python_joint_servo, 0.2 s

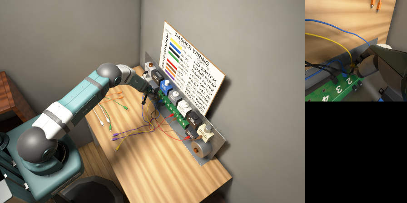R joints -12 77 69 0 -95, 743 114 73, 61 -48 -63, 10 84 -54, 1, tips 16 36 123, 16 60 125, 7 44 67. Torso joints 859. Base. Camera 111 -424 1134, 44 40 -80, 73 -68 7
arm.servo_j([-0.215, 1.338, 1.203, 0.000, -1.662])
arm.gripper.move(0.001)
arm.move_thumb(0.016, 0.036, 0.123)
arm.move_index(0.016, 0.060, 0.125)
arm.move_middle(0.007, 0.044, 0.067)
torso.move(0.859)
base.move(0.000, 0.000, 0.000)

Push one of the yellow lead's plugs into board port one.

arm.servo_j([-0.215, 1.339, 1.201, 0.000, -1.663])
arm.gripper.move(0.012)
arm.move_thumb(0.015, 0.027, 0.124)
arm.move_index(0.015, 0.066, 0.126)
arm.move_middle(0.006, 0.044, 0.074)
base.move(0.000, 0.000, 0.001)
